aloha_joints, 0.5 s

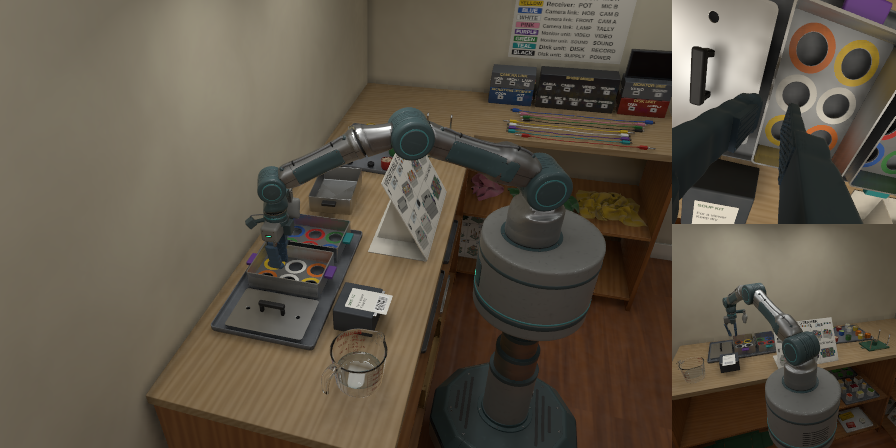R joints -22 59 55 -1 67 -158, 705 275 124, -1 -2 -100, 1 -100 2, 22. Torso joints 252. Base. Camera 156 1406 1116, 26 -77 -58, -95 -30 -3
[-0.392, 1.033, 0.955, -0.019, 1.162, -2.757, 0.25, 0.252, 0.000, 0.000, 0.000]

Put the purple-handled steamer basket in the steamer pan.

[-0.397, 1.077, 0.967, -0.002, 1.100, -2.758, 0.25, 0.252, 0.000, 0.000, 0.000]
